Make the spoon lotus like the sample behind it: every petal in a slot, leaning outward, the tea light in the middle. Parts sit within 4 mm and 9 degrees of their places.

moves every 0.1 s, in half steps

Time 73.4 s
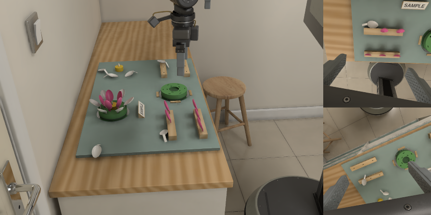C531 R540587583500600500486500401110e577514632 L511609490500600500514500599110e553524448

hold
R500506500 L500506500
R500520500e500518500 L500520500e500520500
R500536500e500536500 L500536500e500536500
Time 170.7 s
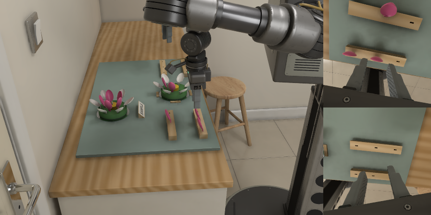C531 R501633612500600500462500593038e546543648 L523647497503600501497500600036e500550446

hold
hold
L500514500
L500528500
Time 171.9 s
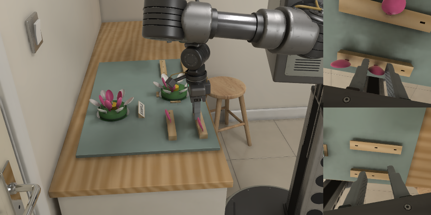C531 R501633612500600500462500593038e546543648 L523658497504600501496499600030e498560448

L500500500500500500497
hold
L500500500500500500497
hold
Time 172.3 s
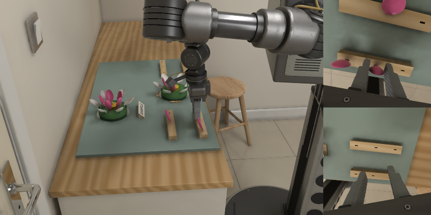C531 R501633612500600500462500593038e546543648 L523658497504600501496499600026e498560448

L500500500500500500497
hold
L500500500500500500497
hold
L500496500500500500497
L500480500
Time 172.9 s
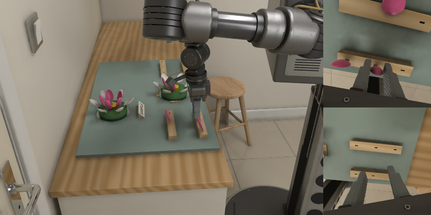C531 R501633612500600500462500593038e546543648 L523657497504600501496499600023e498560448

L499462499500500500497
L499442499
L499428501500496500497
L498414515499474501500
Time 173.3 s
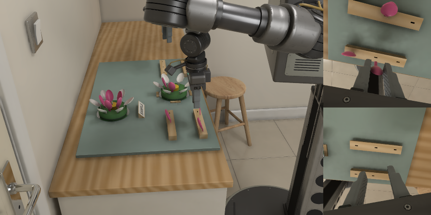C531 R501633612500600500462500593038e546543648 L523645497504600501494499600023e500551446

L495412531499448501500
L495438548500420500500e517442528
L492472560500400500500e506470548
L491494565500390500500e498490558
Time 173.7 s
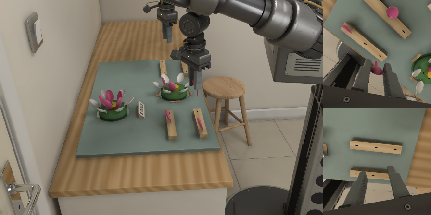C531 R501633612500600500462500593038e546543648 L522635507502600502441500581023e503540451

L491500567500388500500e498496564
L491500565500388500500e499504565
L491500565499388501500e498506564
L491500565499386501500e499506562
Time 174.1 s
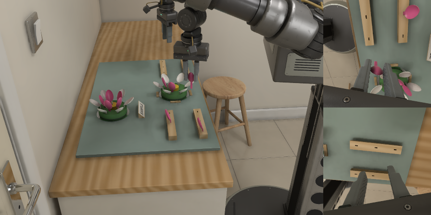C531 R501633612500600500462500593038e546543648 L520635520500600502401500517023e503540464

L491500565500388500500e502506560
L491500565500388500500
L492500563500388500500
L492500563500388500500
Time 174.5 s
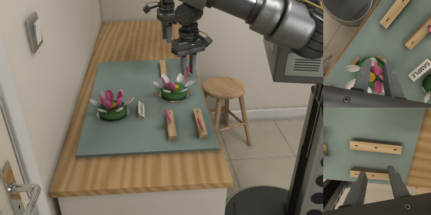C531 R501633612500600500462500593038e546543648 L518635533499600501417500444023e504542476

L492500563500388500500
L491500565500386500500e515502562
L491500565500388500500e521494562
L491498565500388500500e519502561
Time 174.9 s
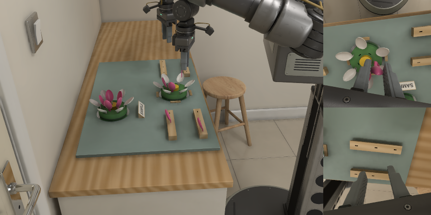C531 R501633612500600500462500593038e546543648 L516635545499600500480500402023e506543488

L492500563500388500500e517514558
L492506560500392500500e520508555
L494518556500400500500e517518552
L495540542501424501500e508536541
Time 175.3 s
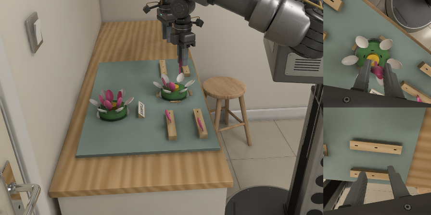C531 R501633612500600500462500593038e546543648 L515637557500600499549500413023e510545499

L497562530501448501500
L496564514500474500500
L498554504
L500530500
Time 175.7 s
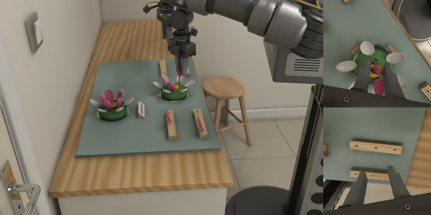C531 R501633612500600500462500593038e546543648 L514649560500600499563499422023e509555504

L501512499
hold
hold
hold
L499502499
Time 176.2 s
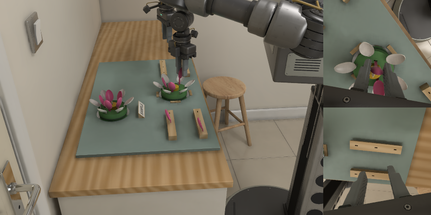C531 R501633612500600500462500593038e546543648 L514649560500600499563500422023e509556504

L497506497501500499500
L497508497
L497510497
L499510499
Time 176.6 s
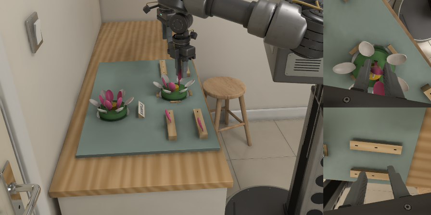C531 R501633612500600500462500593038e546543648 L514651559500600500563500422023e508558504

L500508500
L500508500
L500510500
L500512500
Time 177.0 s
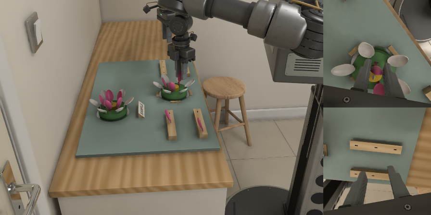C531 R501633612500600500462500593038e546543648 L514653560500600500563500422023e508559504

L500512500
L501512499
L501512499
L501510499
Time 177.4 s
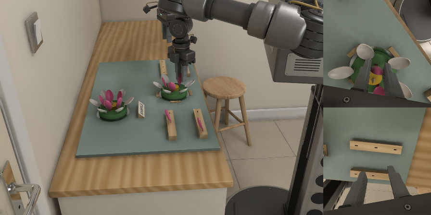C531 R501633612500600500462500593038e546543648 L514656560500600500563500422023e508561504

L500506500
hold
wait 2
L500500500500500500510
hold
